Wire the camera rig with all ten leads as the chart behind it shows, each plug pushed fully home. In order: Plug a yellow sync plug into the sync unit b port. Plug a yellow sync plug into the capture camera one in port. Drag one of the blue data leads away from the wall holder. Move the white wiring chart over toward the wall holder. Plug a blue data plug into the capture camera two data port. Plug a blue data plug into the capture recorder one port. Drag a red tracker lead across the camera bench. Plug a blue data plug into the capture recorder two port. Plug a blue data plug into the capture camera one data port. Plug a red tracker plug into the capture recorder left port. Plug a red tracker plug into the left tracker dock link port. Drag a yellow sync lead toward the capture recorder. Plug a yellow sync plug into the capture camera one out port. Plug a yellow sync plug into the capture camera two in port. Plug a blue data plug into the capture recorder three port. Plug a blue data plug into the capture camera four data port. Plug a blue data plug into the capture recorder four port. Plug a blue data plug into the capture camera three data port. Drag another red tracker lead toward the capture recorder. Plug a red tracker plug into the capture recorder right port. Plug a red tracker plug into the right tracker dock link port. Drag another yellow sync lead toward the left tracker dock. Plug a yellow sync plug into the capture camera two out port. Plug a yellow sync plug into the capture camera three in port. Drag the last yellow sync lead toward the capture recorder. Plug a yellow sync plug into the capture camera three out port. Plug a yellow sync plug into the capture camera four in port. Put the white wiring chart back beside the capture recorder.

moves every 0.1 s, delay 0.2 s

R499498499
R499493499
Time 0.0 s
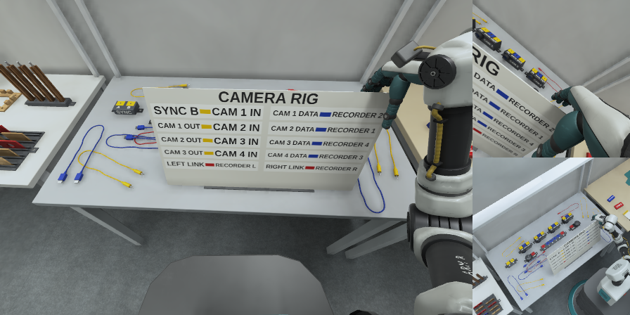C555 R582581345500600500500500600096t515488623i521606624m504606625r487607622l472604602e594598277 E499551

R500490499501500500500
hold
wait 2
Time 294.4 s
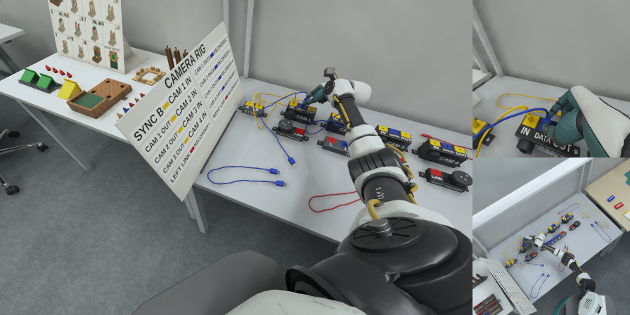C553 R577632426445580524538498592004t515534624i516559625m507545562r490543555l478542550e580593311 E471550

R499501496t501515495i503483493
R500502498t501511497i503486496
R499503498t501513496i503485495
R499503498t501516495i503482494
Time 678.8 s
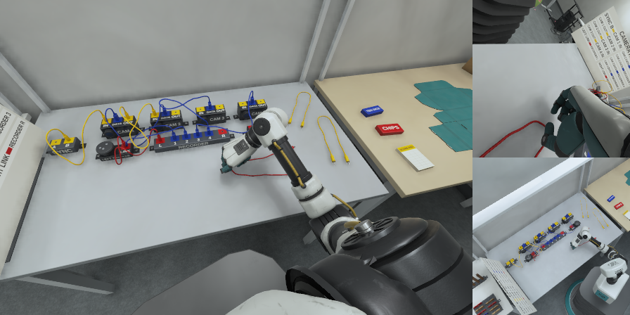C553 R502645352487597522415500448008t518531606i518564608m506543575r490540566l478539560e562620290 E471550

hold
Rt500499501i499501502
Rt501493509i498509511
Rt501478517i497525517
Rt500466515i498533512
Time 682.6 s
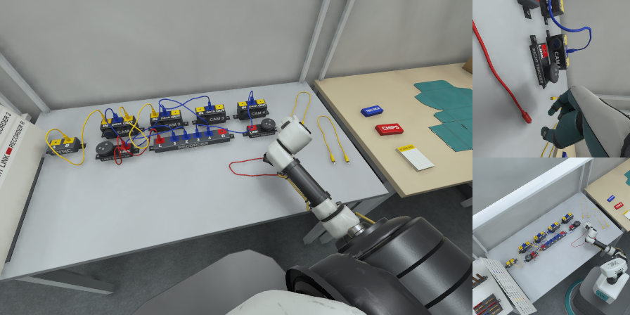C553 R557642381562574528459500591013t515527625i515566625m507543574r490540566l479539559e571623276 E471550

R494515494506501486500
R495516495504500491500
R498516498502500496500
R499514499
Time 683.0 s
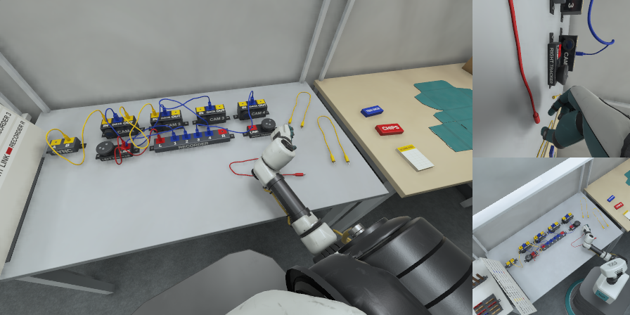C553 R556648379574559532461500592013t515527625i515566625m507543574r490540566l479539559e560628270 E471550

R500510500
R500505499
hold
hold
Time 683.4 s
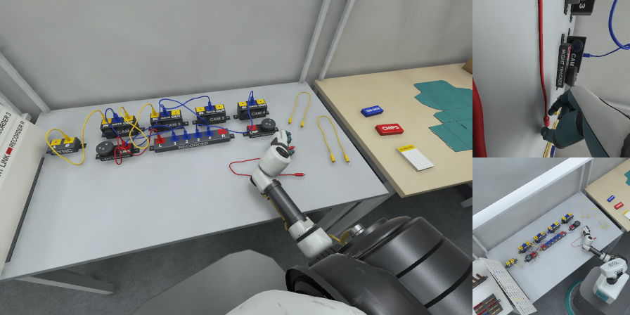C553 R556652379574559532461500592013t514527625i515566625m507543574r490540566l479539559e559629269 E471550

Rt501500500
hold
Rt501506500i500496500
hold
Rt501506500i501495500
Rt501505500i501495500
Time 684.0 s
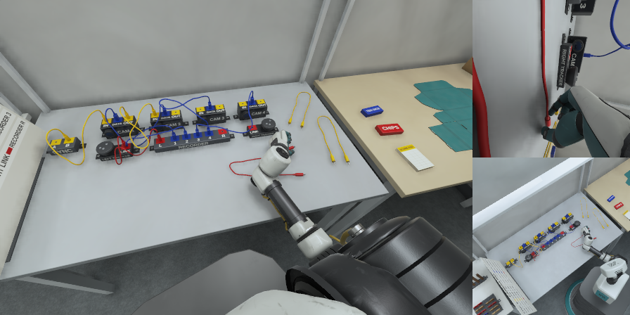C553 R556652379574559532460500592008t514531625i515564625m507543574r490540566l479539559e559629269 E471550

Rt501505500i501495500
Rt500505500i500494500
Rt500505500i501494500
Rt501503499i501496499
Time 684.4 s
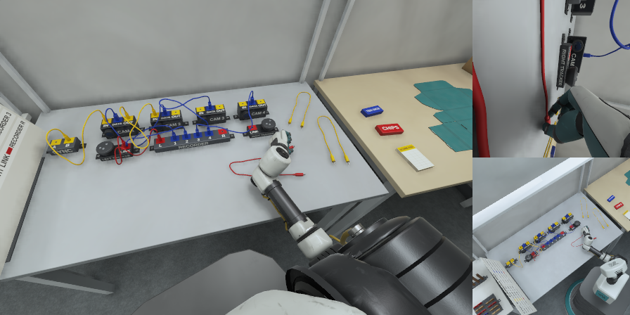C553 R556652379574559532460500592001t515536625i515561626m507543574r490540566l479539559e559629269 E471550

Rt502510496i502490496m500500499r500500498l500500499
Rt502516494i503484494m500500497r500500497l501500497
Rt502517493i503482493r500500497
R499500499i503482493m500500497r500500497l501501497
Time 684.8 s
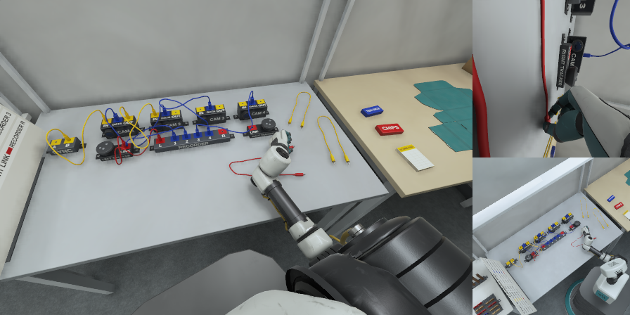C553 R556652379574559532460500592000t515538624i516559626m507543572r490540564l479539558e559629269 E471550

Rm500500497r500500497
Rm500500497r500500497l500500498
Rm500500497r500500497l500500498
hold
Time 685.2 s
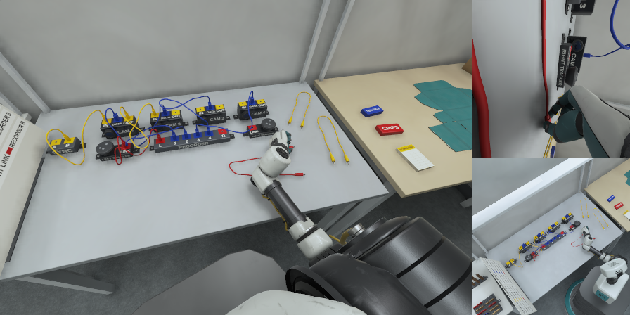C553 R556652379574559532460500592000t515538624i516559626m507544569r490540561l479540555e559629269 E471550

R499498499m500500497r500501497l500501498
R499496499
R499493499m500500497l500501498
R500489500t501511497i502487496m500501498r500501499
R500486500t500507498i501491497l500501499
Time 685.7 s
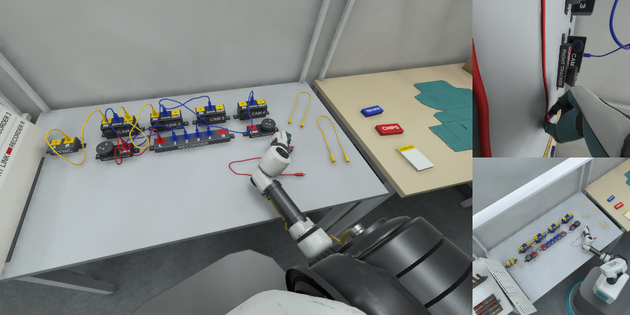C553 R556652379574559532460500592000t515538624i516559626m507544565r490541557l479541552e559629269 E471550

R500484500r499502499
R499486499
R499490499
R499496499
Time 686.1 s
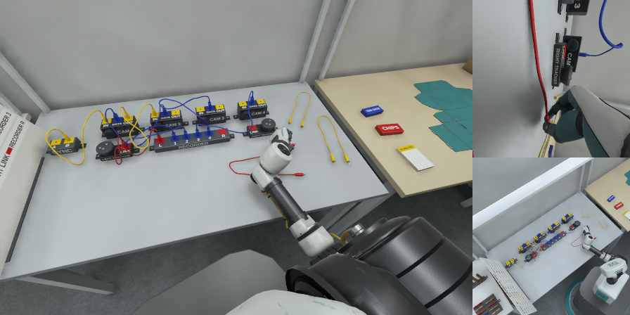C553 R556647379574559532460500592000t515537624i516559626m507545563r490543556l478542551e560628270 E471550

hold
hold
R497488498500500501500
R493477496499501504500
R485466493497501511500
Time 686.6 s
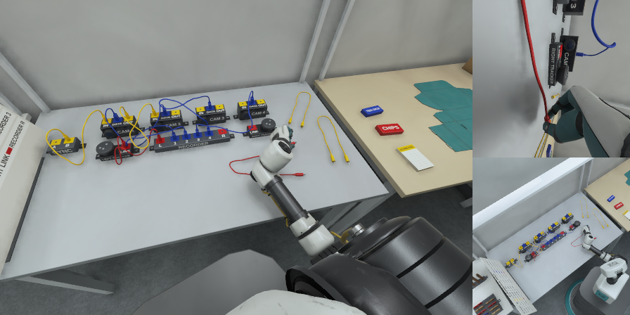C553 R556646379574559532460500592000t515537624i516559625m507545563r490543556l478542551e560628270 E471550

R476464489494502518500
R468462486492502524500t501509497
R464463484490503527500t501511497i502489497
R463464483490503529500t501513496i502488496
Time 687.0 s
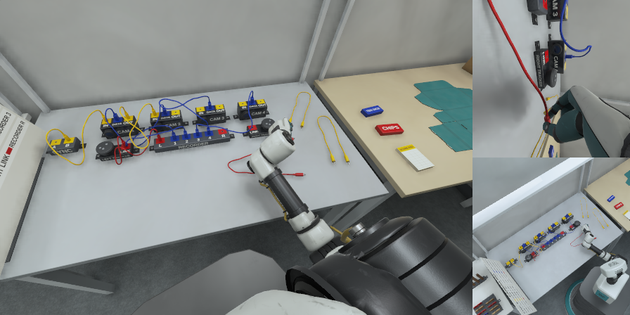C553 R549635376564572528462498593000t515537624i516559625m507545563r490543556l478542551e559627275 E471550

R462464483490503529500t501514495i502486495
R462468485490503529500t502516494i503484494
R460471490490503529500t502517493i503483493m500500499
R458478501490503530500t502517494
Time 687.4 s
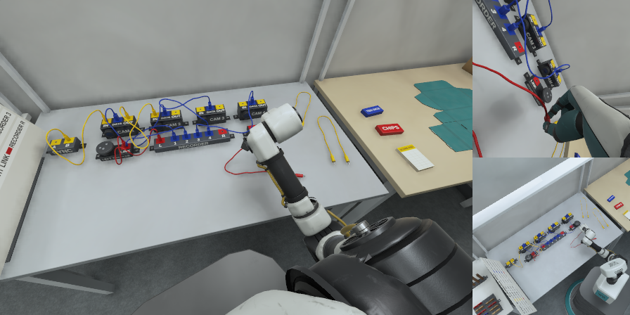C553 R534623369533593516467496594000t515538624i516559626m507545563r490543556l478542551e558624285 E471550

R456485512490503530500
R455491520489503530500
R454494523490503530500
R458497522490503530500
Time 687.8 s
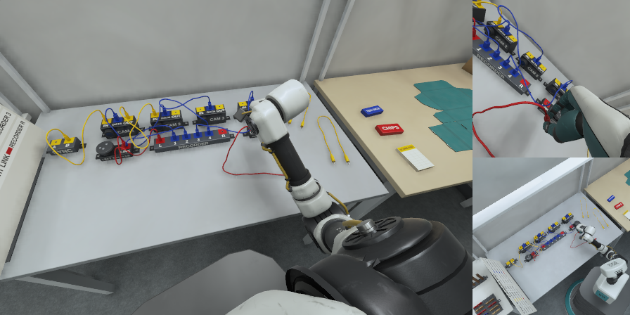C553 R516616370495600503472496596000t515538624i516558625m507545563r490543556l478542551e557620295 E471550

R463501521491503529500
R473507524492503527500
R480511531493503524500
R485515541496503515500
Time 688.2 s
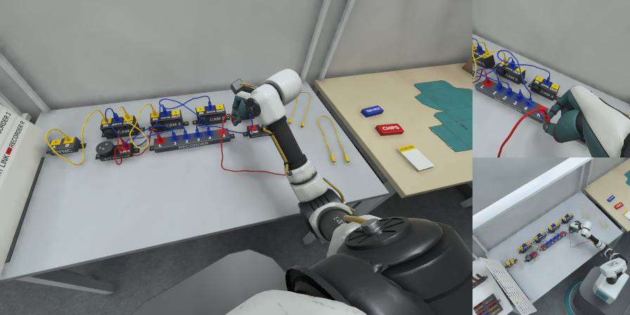C553 R500615378459591491476499597000t515538624i516558625m507545563r490543556l478542551e556617300 E471550

R487519547498502507500
R490530537
R495539520
R500539505
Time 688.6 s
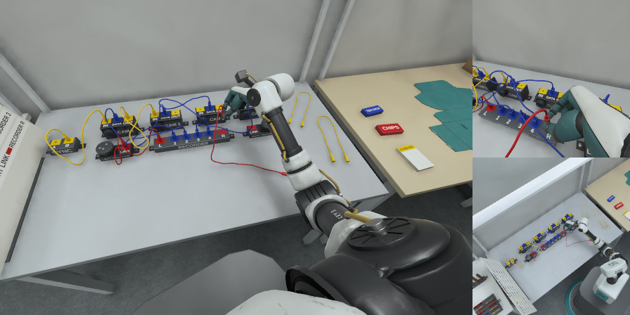C553 R493621394442581487478500598000t515538624i516558625m507545563r490543556l478542551e548614306 E471550

R502530498
R502516497t502515495i503486495
Rt501510497i501491497
Rt501508498i501493498
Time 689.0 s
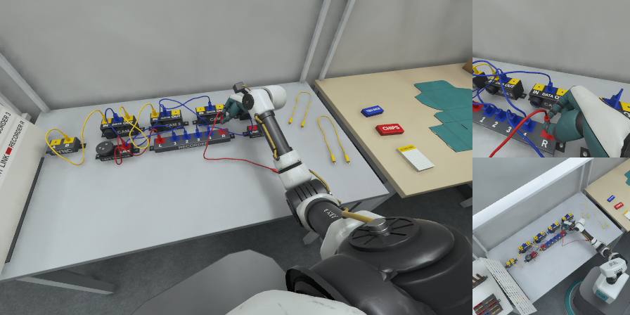C553 R493634396442581487478500598000t515538624i516558625m507545563r490543556l478542551e547616303 E471550

Rm500500501
hold
hold
R500504499500500501500
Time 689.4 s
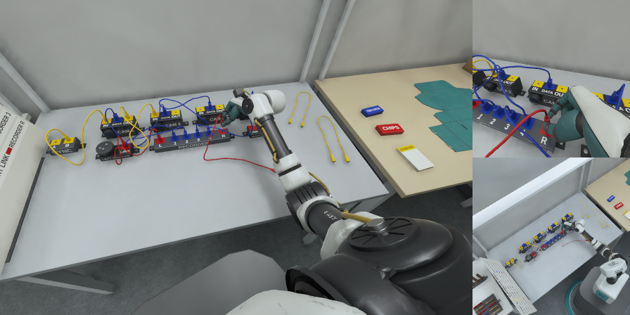C553 R493635396443581487478500598000t515537625i516559626m507545563r490543556l478542551e547616303 E471550

R500509499499500502500
R500511499499500502500
R500507499
R499506499
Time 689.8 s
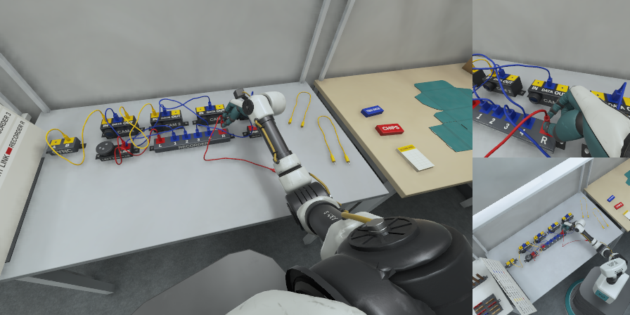C553 R493638396441580487478500598000t515537625i516559626m507545563r490543556l478542551e548617302 E471550

R499506499
R500505499
R500502499
R500501498
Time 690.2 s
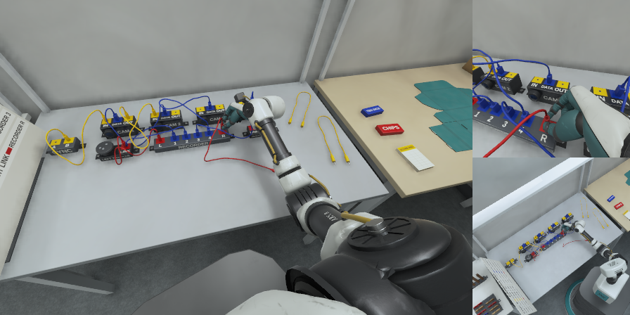C553 R493641397441580487478500598000t515537625i516559626m507545563r490543556l478542551e547617302 E471550

hold
Rt501509497i501491497
Rt501511496i501489496
Rt502513496i502487496
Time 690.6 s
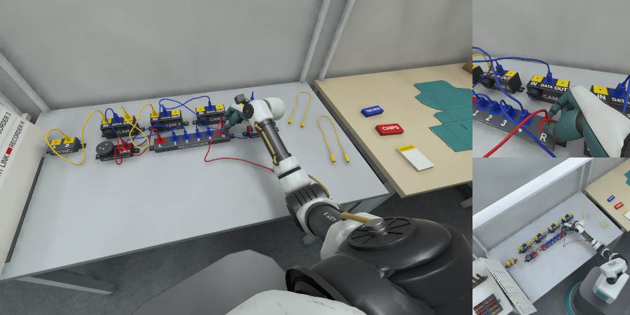C553 R493641397441579487478500598000t515537625i516559626m507545563r490543556l478542551e547617302 E471550

Rt502514495i503486495
Rt502516494i503485494m499500499
Rt501517493i502483493
R499501499
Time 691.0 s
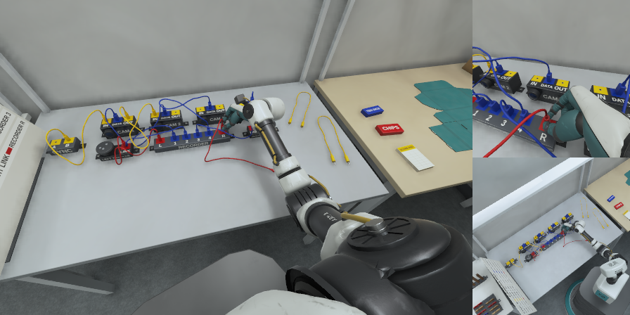C553 R493642397441579487478500598000t516538624i517559626m507545563r490543556l478542551e547617302 E471550

R500504498
R500506498500498500500t502517494
R500507499499495500500
R500506500499490499500
